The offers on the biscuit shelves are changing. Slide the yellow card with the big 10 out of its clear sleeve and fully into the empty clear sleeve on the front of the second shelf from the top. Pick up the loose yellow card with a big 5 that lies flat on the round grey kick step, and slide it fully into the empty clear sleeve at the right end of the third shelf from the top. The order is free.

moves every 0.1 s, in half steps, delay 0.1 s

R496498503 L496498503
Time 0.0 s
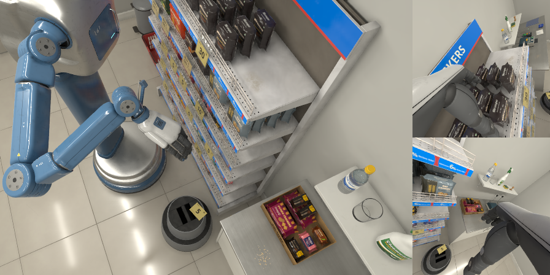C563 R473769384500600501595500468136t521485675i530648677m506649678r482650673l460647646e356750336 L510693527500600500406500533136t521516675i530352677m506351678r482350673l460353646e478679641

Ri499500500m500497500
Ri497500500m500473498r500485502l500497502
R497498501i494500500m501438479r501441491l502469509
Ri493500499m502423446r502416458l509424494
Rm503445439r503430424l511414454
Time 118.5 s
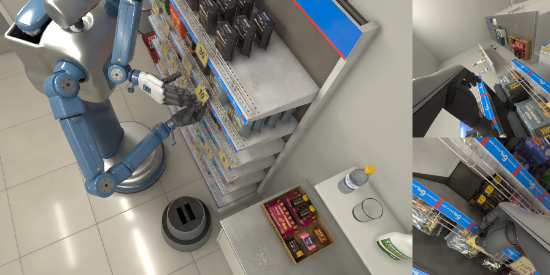C563 R505834473547416526575554538000t521558676i533574677m509575677r486561579l469559572e389843364 L486767448591520537461506592136t521516675i530352677m506351678r482350673l460353646e441671524

R495498511
hold
hold
hold
R497496501t501510497i499496498m500495497
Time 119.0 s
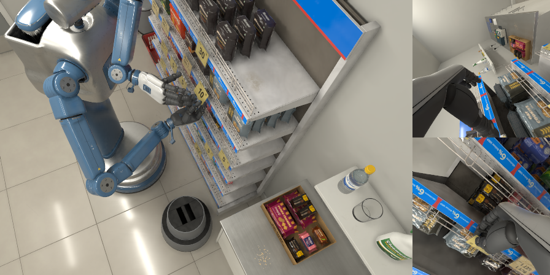C563 R505834474547416526575554538000t521558676i533574677m509575677r486561579l469559572e389844364 L486767448591520537461506592136t521516675i530352677m506351678r482350673l460353646e441671524

R495496502t500502500i500499500m500499500
R495496502t500499500i500501500m500501500
R495496502
R496494500t500500499i500501499m500501499
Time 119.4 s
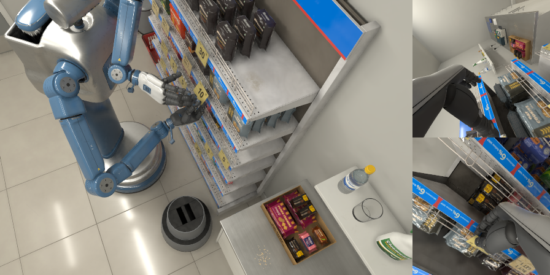C563 R504834474547416526575554538000t521556676i533575678m509576678r486561579l469559572e389843364 L486767448591520537461506592136t521516675i530352677m506351678r482350673l460353646e441671524

R495496502t500499500i500501500m500501500
R498504504499502502500t500496500i500505500m500504500
R501512507499504506500t500491500i500509500m500509500r500499502l500500503
R503514508500504509500t500490500i500510500m500510500r500497509l501497507
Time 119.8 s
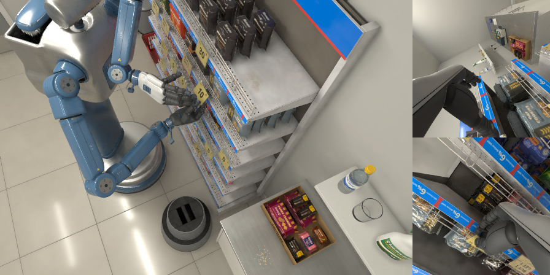C563 R504835474548416526575555537004t521553676i533578677m509579678r486561579l469559572e388844364 L486767448591520537461506592136t521516675i530352677m506351678r482350673l460353646e441671524

R501512507497504510500t501494500r500498506l501498505
R501512503496502512500i500504501r500496506l501498507
R499514502494500512500t501499500r500497505l501499506
R497514501495500511500l501498504
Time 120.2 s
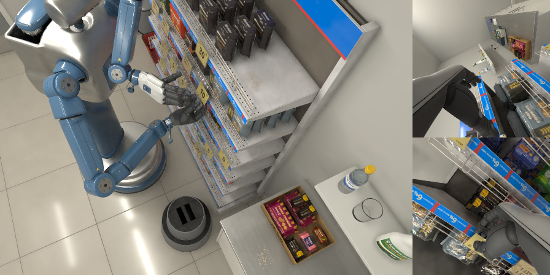C563 R505838474555421526571561534021t521546676i533588678m509588678r486557588l469557580e387845364 L486767448591520537461506592136t521516675i530352677m506351678r482350673l460353646e441671524

R497512496496500507500r500500503l501500502
R505508487498500504500r500501502l501500501
R510502476499500502500
R514498469r500501502
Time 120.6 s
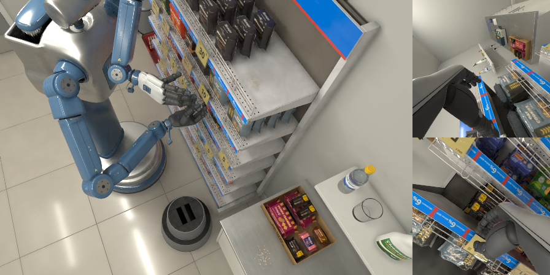C563 R506841472559424528568565533022t522545676i533588678m509588678r486556592l470556584e385844362 L486767448591520537461506592136t521516675i530352677m506351678r482350673l460353646e441671524

R514496469
R514492473
R514484478
R512474490
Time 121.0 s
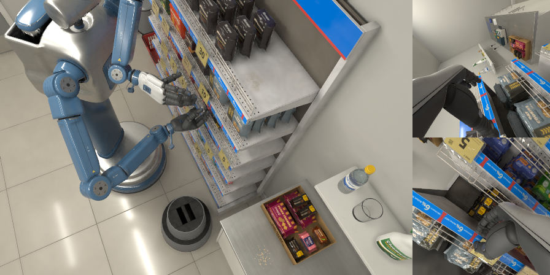C563 R509840465559424528568565533022t522545676i533588678m509588678r486557593l470556584e384840359 L486767448591520537461506592136t521516675i530352677m506351678r482350673l460353646e441671524

R506470501
R502478505
hold
hold
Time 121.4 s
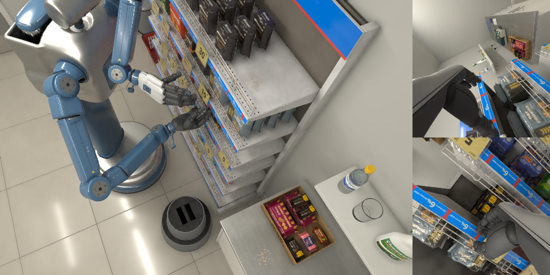C563 R510836464559424528568565533022t522545676i533588678m509588678r486557594l470556584e385838358 L486767448591520537461506592136t521516675i530352677m506351678r482350673l460353646e441671524

hold
R500498504
R502498505
R503498508
R503498508
R503498508e511496501
